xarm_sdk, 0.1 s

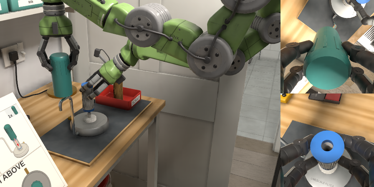R 590 85 162, 70 26 -66, 34 -94 0, 28, tips 19 -21 145, 18 22 145, -18 23 146, -18 -22 146. L 594 212 297, 0 0 -100, -79 -61 0, 38, tips 18 27 146, 18 -27 146, -18 -28 146, -18 28 146. Base. Camera 0 884 592, 40 -82 -41, -90 -44 1
right.set_servo_cartesian([589.9, 85.4, 162.3, -179.8, -48.5, 20.0])
right.set_gripper_position(186)
right.move_thumb(18.7, -21.3, 145.5)
right.move_index(18.4, 22.3, 145.4)
right.move_middle(-18.4, 22.7, 146.0)
right.move_ring(-18.4, -22.1, 145.8)
left.set_servo_cartesian([593.6, 211.9, 296.6, 179.9, 0.0, -52.4])
left.set_gripper_position(254)
left.move_thumb(18.5, 26.8, 145.6)
left.move_index(18.4, -26.9, 145.8)
left.move_middle(-18.4, -27.6, 145.8)
left.move_ring(-18.4, 27.6, 145.8)
base.move(0.0, 0.0, 0.0)

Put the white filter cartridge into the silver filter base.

right.set_servo_cartesian([590.2, 86.2, 158.4, -180.5, -48.2, 21.0])
right.set_gripper_position(86)
right.move_thumb(18.2, -3.5, 138.1)
right.move_index(18.4, -4.2, 134.0)
right.move_middle(-18.4, -5.7, 133.7)
right.move_ring(-18.4, 4.9, 134.8)
left.set_servo_cartesian([593.5, 212.0, 297.0, 179.9, 0.1, -52.4])
left.set_gripper_position(155)
left.move_thumb(17.4, -3.3, 133.5)
left.move_index(22.4, 16.1, 123.8)
left.move_middle(-14.4, 16.3, 123.8)
left.move_ring(-14.4, -15.4, 123.8)
